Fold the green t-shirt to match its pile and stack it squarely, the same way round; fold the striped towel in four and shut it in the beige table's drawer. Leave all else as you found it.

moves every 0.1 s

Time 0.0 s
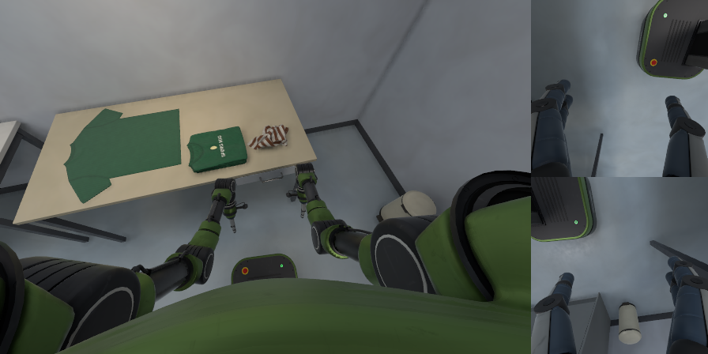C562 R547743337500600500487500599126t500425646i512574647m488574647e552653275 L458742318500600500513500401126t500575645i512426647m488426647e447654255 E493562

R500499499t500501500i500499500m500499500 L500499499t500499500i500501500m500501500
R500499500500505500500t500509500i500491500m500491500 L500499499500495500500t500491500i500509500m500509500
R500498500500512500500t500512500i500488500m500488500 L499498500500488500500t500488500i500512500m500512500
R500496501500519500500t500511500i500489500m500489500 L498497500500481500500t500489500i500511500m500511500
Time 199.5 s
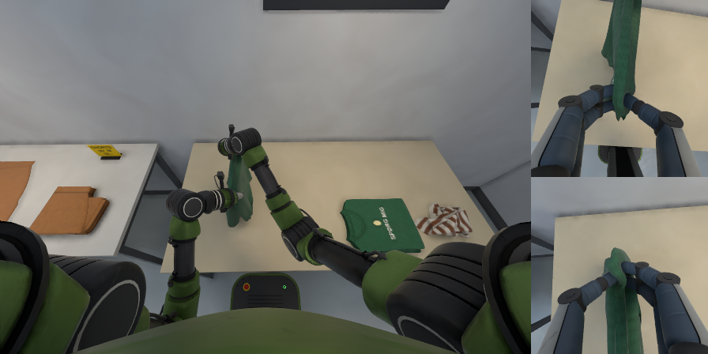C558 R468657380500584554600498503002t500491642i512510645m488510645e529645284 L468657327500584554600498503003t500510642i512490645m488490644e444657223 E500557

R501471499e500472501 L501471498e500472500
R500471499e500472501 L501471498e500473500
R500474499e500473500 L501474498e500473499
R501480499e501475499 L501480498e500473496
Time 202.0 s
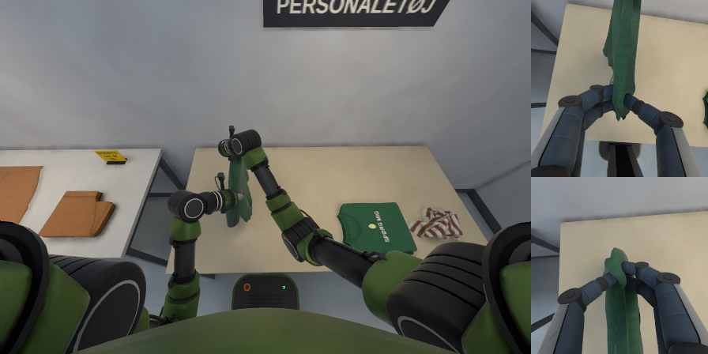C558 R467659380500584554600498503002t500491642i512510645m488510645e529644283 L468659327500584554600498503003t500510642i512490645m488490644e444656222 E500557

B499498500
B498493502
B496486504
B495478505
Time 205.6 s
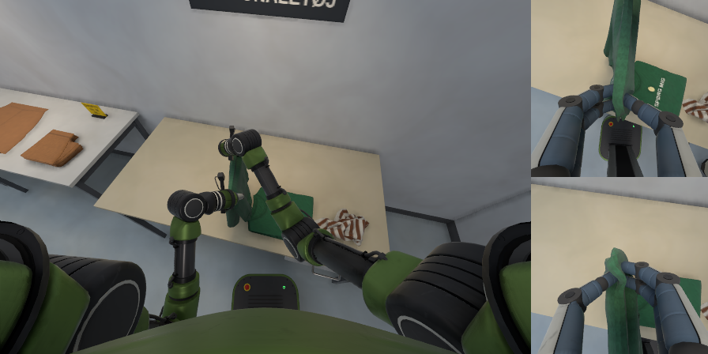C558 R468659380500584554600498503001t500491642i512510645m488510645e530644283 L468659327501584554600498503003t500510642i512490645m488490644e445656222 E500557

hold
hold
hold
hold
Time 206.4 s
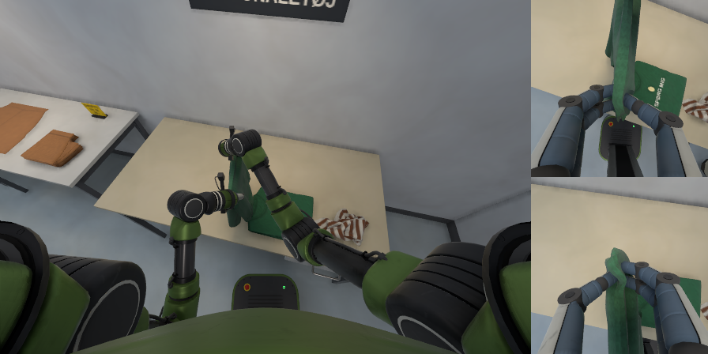C558 R468659380500584554600498503001t500491642i512510645m488510645e529644283 L468659327501584554600498503003t500510642i512490645m488490644e444656222 E500557

hold
hold
hold
hold
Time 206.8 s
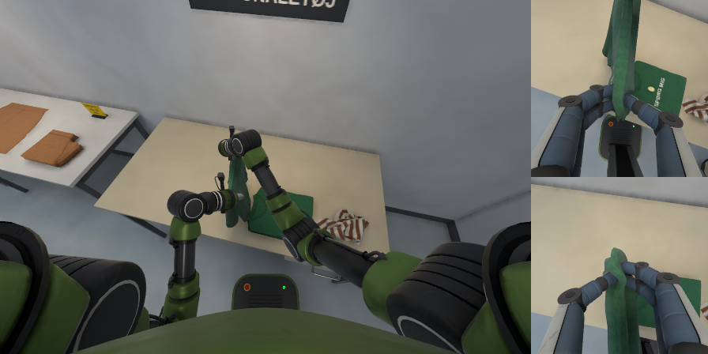C558 R467659380500584554600498503001t500491642i512510645m488510645e529644283 L468659327501584554600498503003t500510642i512490645m488490644e444656222 E500557

hold
R500499501500502500500 L496500502500502500500
R499499503500504500500 L492500504500504500500
R499499505501506500500 L488499506500506500500
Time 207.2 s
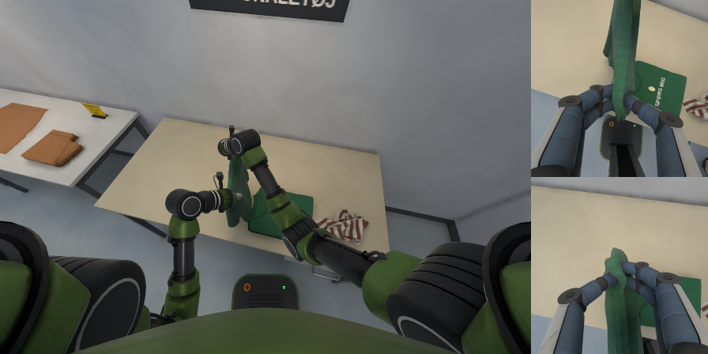C558 R467659381501584554600498500001t500491642i512510645m488510645e529644284 L466659328502584554600498500003t500510642i512490645m488490644e445656223 E500557

R499499506501507501500 L486499507501507501500
R498499506501507501500 L486499508501507501500
R498499505500507501500 L486499507501507501500
R498500505500507500500 L487499507500507501500
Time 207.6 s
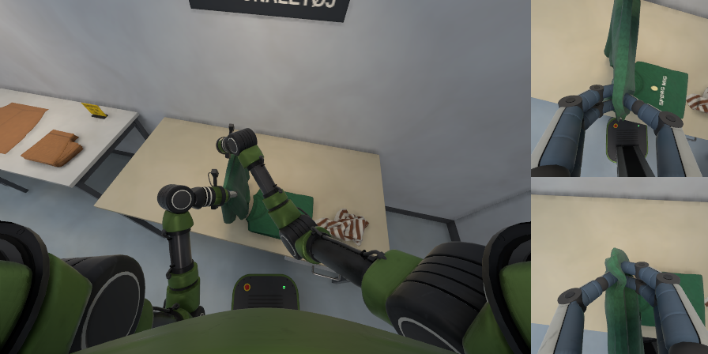C558 R467659383505584554600499492001t500491642i512510645m488510645e527643284 L462659331506584554600498492003t500510642i512490645m488490644e447657227 E500557

R499499505501507500500 L486499507500507500500
R499499506501507500500 L486499507500507500500
R499499506501507500500 L486499507501507500500
R499499506501507500500 L486499507500507501500
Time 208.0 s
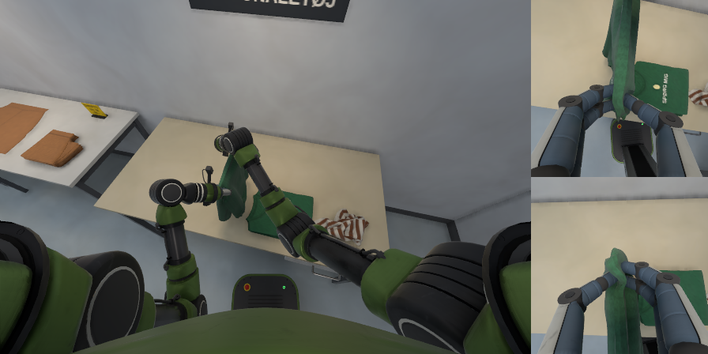C558 R466659385510584554599499484001t500491642i512510645m488510645e525641286 L457659334510584554599498484003t500510642i512490645m488490644e447658233 E500557

R499500505500507501500 L487499507500507501500
L491499504
L497500501
R505504498 L504504498m500519492
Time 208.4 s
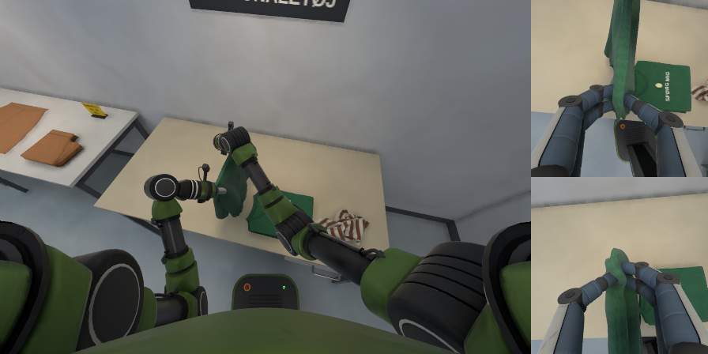C558 R466659386512584553598499479001t500491642i512510645m488510645e524640286 L454659335512584553598499479003t500510642i512490645m488490644e447658238 E500557

R509509497 L509509496500500501500
R513514496499500501500 L513513495
R515516496 L514516495499499502500t500477487
R516518496499499502500 L516518495m500519491
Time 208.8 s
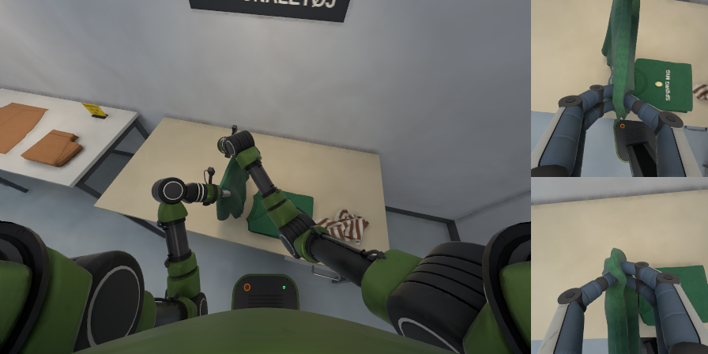C558 R469664386511585552598500479001t500491642i512510645m488510645e527642285 L457664335511585552598500479003t500510642i512490645m488491645e447658235 E500557

R517519496499499502500 L516519496499499502500
R518521495499499502500 L518521495499499502500
R519522494498499502500 L519521495498499502500
R521523494498499502500 L520523493
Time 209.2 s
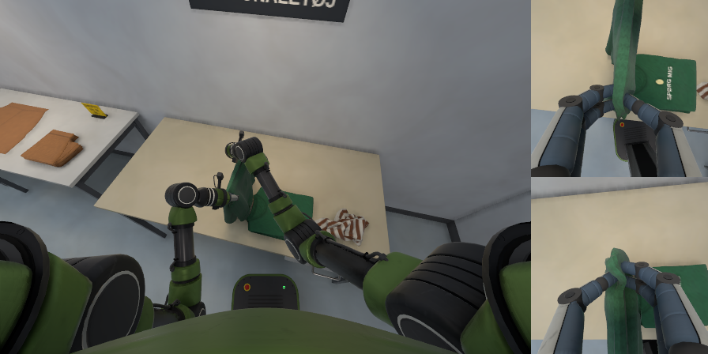C558 R475671384509586551598502481001t500491642i512510645m488510645e531645282 L463671333508586550598502480003t500510642i512490645m488491645e447657230 E500557

R521523494498499502500 L521523493498500502500
R523524494498499503500 L523524493498499502500
R524524494497499503500 L524524493497499503500
R526525494497499504500 L526524493497499503500
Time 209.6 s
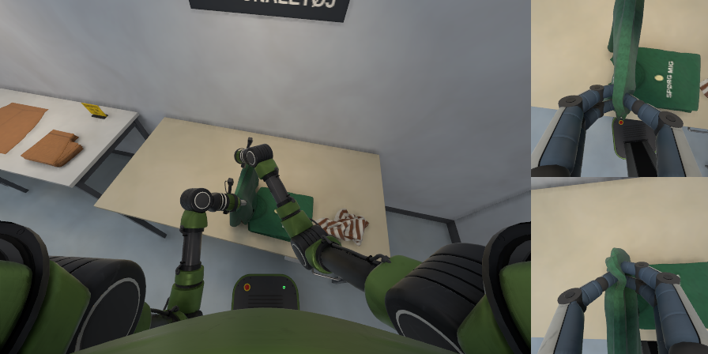C558 R482679383505588548598504482001t500491642i512510645m488510645e536648278 L470679332505588548598504482003t500510642i512490645m488491645e445657226 E500557

R527525494496499504500 L527525493497499504500
R529526493496499504500 L528525493497499504500
R529525493496498504500 L529526492496498504500
R531526492496498505500 L530526492496498504500
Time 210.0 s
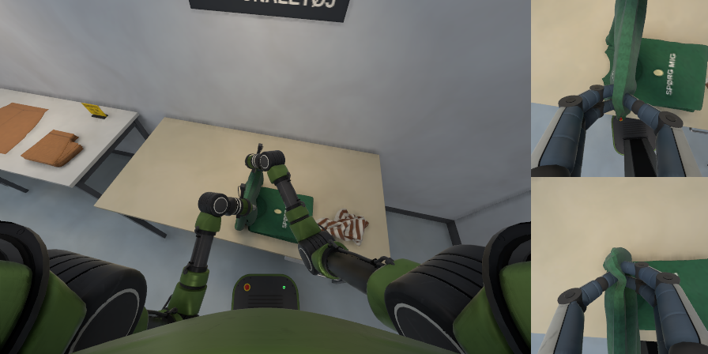C558 R491688381500590544598508483001t500491642i512510645m488510645e541651275 L479688330500590544598508483003t500510642i512490645m488491645e442657226 E500557

R531526492495498505500 L532526492495498505500
R533527492495498505500i500481491 L533526492495499505500
R533526492495499506500 L533525492495499505500
R534527492494499506500 L533526491495499505500
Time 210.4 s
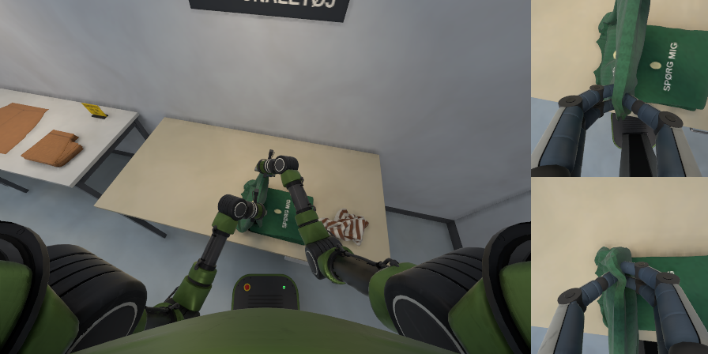C558 R501697378494592539598513484001t500491642i512509645m488510645e547653272 L489697327494592538598513484003t500510642i512490645m488490645e441657230 E500557

R534526492494499506500 L534526491495499505500
R534526491494498506500 L535526491494499506500
R533525491495499505500 L533525491495499505500
R524518493496499504500 L524517493496499504500
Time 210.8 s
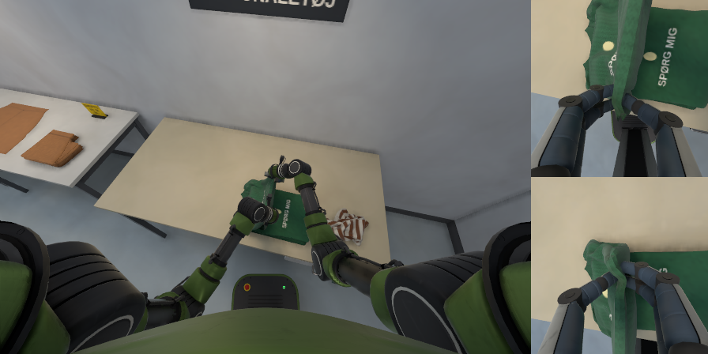C558 R512706376487594532597518485001t500491643i512509645m488510645e551654270 L500706325487594533597519485003t500510642i512490645m488490645e442658237 E500557

hold
L504502498
hold
R499499499
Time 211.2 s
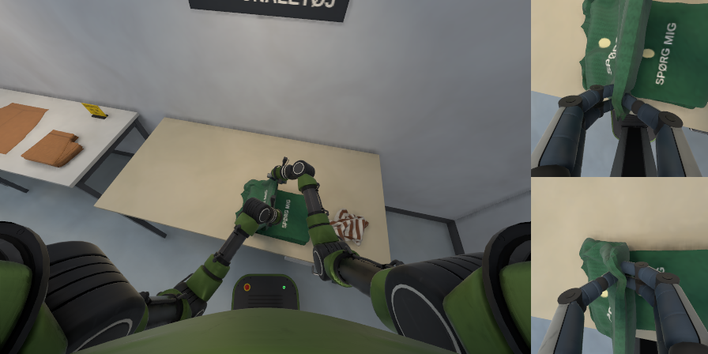C558 R514707375486594531597519485001t500491643i512509644m488510645e552654270 L502707324486594531597520485003t500510642i512490645m488490645e443658239 E500557

hold
hold
hold
hold
R499499499
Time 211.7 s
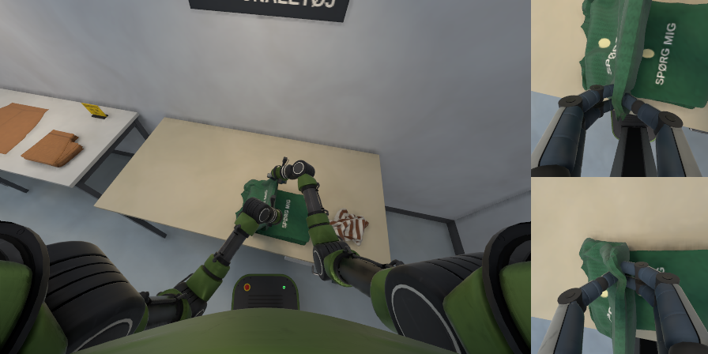C558 R514708375486594531597519485001t500491643i512509644m488510645e552654270 L502707324486594531597519485003t500510642i512490645m488490645e443658239 E500557

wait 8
R500499499
hold
R501500499 L500500499
R509506497499500501500 L508507497499500501500
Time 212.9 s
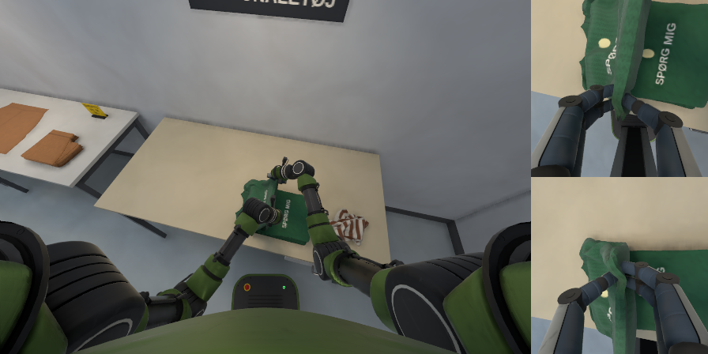C558 R514708375486594531597519485001t500491643i512509644m488510645e552654270 L502707324486594531597519485003t500510642i512490645m488490645e443658239 E500557

R519515495497500502500 L518516495497500502500
R529522493496499504500 L528523493495500504500
R534525492495499505500 L533526492494499504500
R537525492495499505500 L536525491495499504500
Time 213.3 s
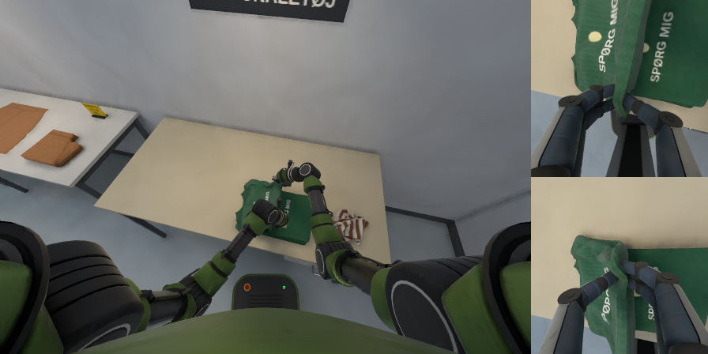C558 R522714374483595527596522485001t500491643i512509644m488510645e554654270 L510714323483595527596522484003t500510642i512490645m488490645e447658244 E500557

R537525491495500504500 L537525490495499504500
R537524491495500504500 L537524490495500504500
R535523491495500503500 L536523491495500503500
R534522491494500503500 L534522491495500503500i500520491
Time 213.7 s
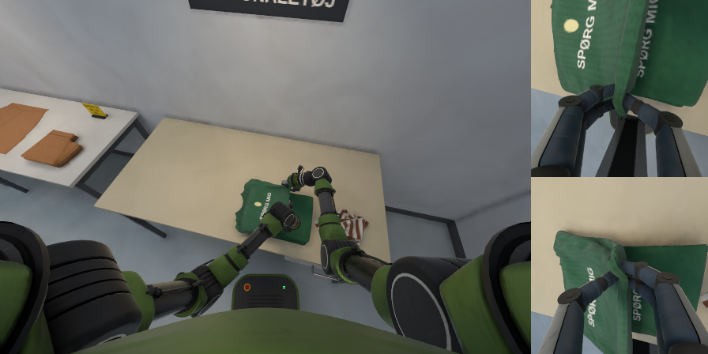C558 R533722371478595522595526484001t500491643i512509644m488510645e557653272 L522722320478595521595526484003t500510642i512490645m488490645e455657251 E500557

R533521491495500502500 L533521491495500502500
R532520492495500502500 L531519492495500502500
R530519492495500501500 L529518492495500501500i500520490
R527517493495500501500 L527516492496500500500m500520490
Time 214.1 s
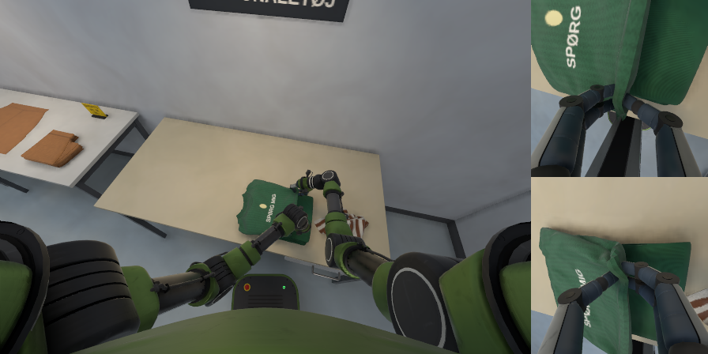C558 R544729368475596516594528482001t500491642i512509644m488510645e561651276 L532729317475595516594528482003t500510642i512490645m488490645e464655257 E500557

R525515493496500501500 L525515493496500500500
R523513494496500500500 L523514493496500500500
R521512494497500500500 L522513494496500500500
R519511494497500500500 L519511494497500500500
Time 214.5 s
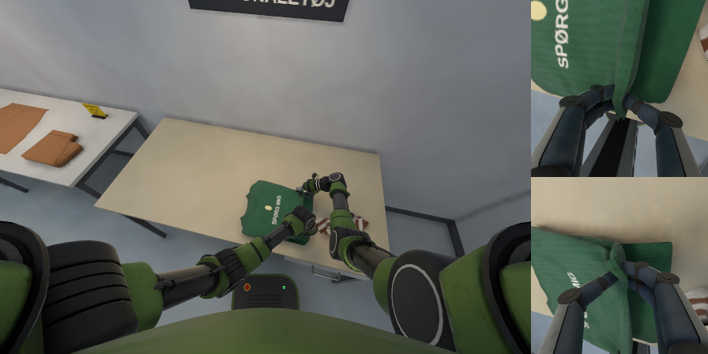C558 R552734366474596512594527481001t500491642i512509644m488510645e565649280 L540735315474596511594528481003t500510642i512490645m488490645e472652262 E500557

R518510495497500500500 L518509495498500500500
R516508495 L516508495498500500500
R514506495498500500500 L514507496
R513505496 L512506496498500500500
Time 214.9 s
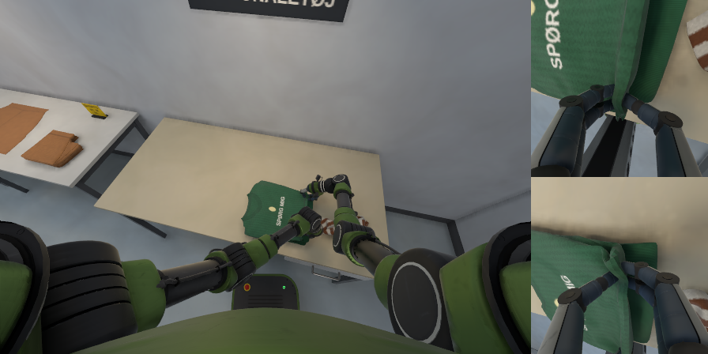C558 R558738365474596509594527480001t500491642i512509644m488510645e567647283 L546738314474596509594528480003t500510642i512490645m488490645e478649265 E500557

R512504496498500500500 L512504496
R511504496 L510504496
R510503497 L510503496499500499500
R508503497 L508503497
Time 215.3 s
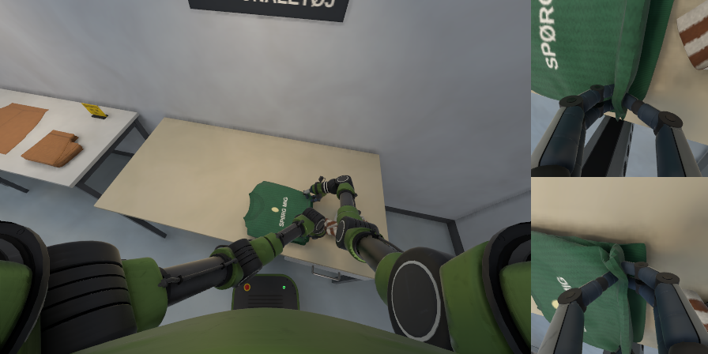C558 R562740364474596507594527480001t500491642i512509644m488510645e570646286 L550740313474596508594527480003t500510642i512490645m488490645e482646267 E500557

R507502497 L508502497
R507502497499500500500 L507502497499500500500
R506501497 L506502497
R505501498 L505501498
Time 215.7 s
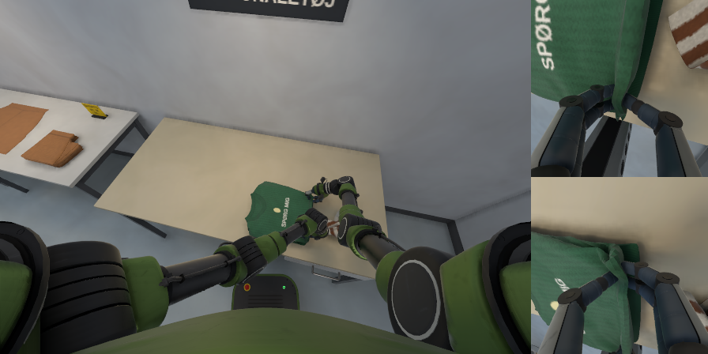C558 R565741364474596507594527480001t500491642i512509644m488510645e572644288 L553741312474596506594527480003t500510642i512490645m488490645e486644269 E500557

R502500498
hold
L499499499
hold
hold
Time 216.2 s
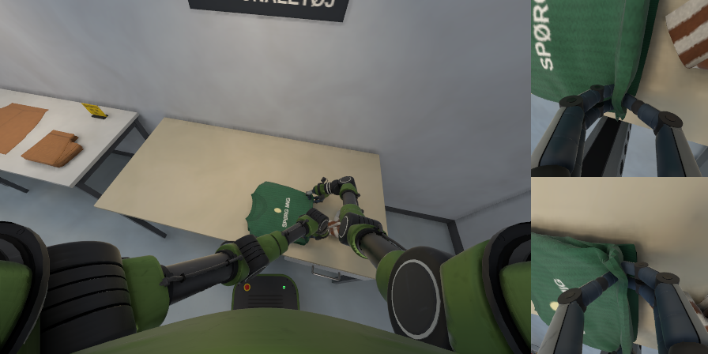C558 R565741363474596506594527480001t500491642i512509644m488510645e572644288 L553741312474596506594527480003t500510642i512490645m488490645e487643269 E500557

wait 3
R498498498
hold
L498499498
hold
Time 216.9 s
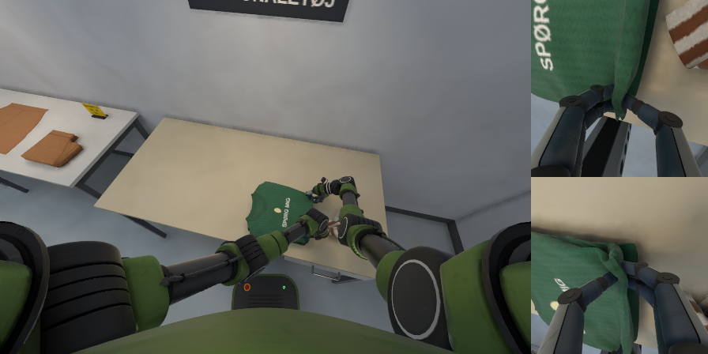C558 R565741363474596506594527480001t500491642i512509644m488510645e572644287 L553741312474596506594527480003t500510642i512490645m488490645e487644269 E500557

hold
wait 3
R496498500500500501500 L496498500
R493497500 L493497502501500501500
R490496501501499501500 L489496503
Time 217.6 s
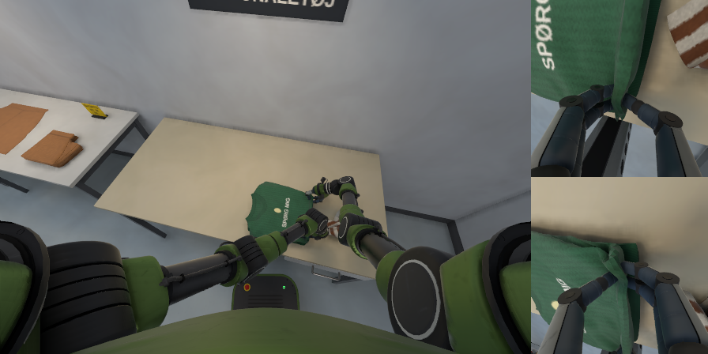C558 R564741363473596506594528480001t500491642i512509644m488510645e571644288 L552740312474596506594527480002t500510642i512490645m488490645e485644269 E500557

R488495501 L487495503501500500500
R485493502502500500500 L485494502501500500500
R483492502 L483492502502500499500
R480489503502500499500 L480490502502500500500
